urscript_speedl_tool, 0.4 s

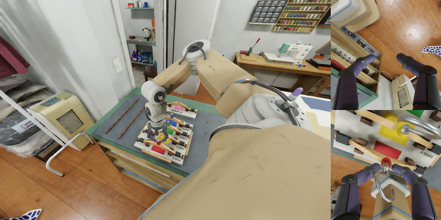R -36 531 327, 0 100 0, 100 0 -3, 21, tips 0 -19 146, 0 19 147. L -433 422 -31, 0 100 -1, -91 0 -42, 41, tips 0 29 146, 0 -29 146. Base. Head -48 43. Camera 650, 0 68 73, 100 0 0

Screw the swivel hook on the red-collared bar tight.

speedl(in_tool([-0.001, 0.000, 0.000, 0.00, 0.00, -1.92]), a=5) # right
rq_move(213) # right
set_thumb([0.000, 0.000, 0.000]) # right
set_index([0.000, 0.000, 0.000]) # right
speedl(in_tool([0.000, 0.000, 0.000, 0.00, 0.00, 0.00]), a=5) # left
rq_move(172) # left
set_thumb([0.000, 0.000, 0.000]) # left
set_index([0.000, 0.000, 0.000]) # left
set_base([0.000, 0.000, 0.000])
set_head([0.00, 0.00])
